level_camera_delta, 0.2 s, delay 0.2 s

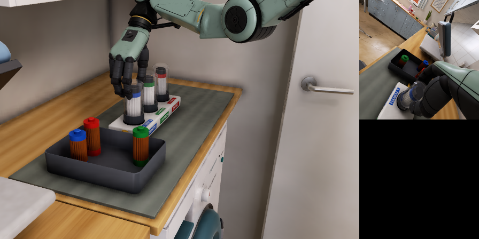R -115 329 940, 0 100 0, -43 0 -90, 49, tips 19 21 148, 31 90 150, 8 88 150, -14 48 79. Camera 474, 2 41 91, 100 -4 0

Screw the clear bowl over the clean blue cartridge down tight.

R500500499500511500483t504543487i498476495m499478493r500500494
